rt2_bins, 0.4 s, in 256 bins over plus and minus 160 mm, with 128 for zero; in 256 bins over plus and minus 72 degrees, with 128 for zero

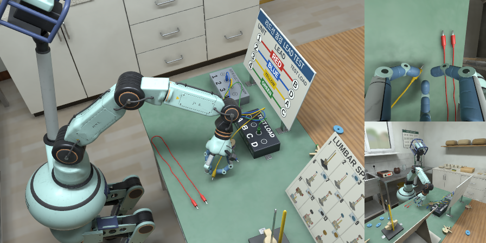R 451 -277 30, -42 -31 -85, -85 45 26, 25, tips 0 -20 132, 18 10 132, -18 10 132. Base. Camera 178 -1123 1322, 15 65 -74, 94 -32 -10

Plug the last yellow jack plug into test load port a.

0 121 126 112 128 128 128 210 128 128 128 128 128 128 128 128 128 128 128 128
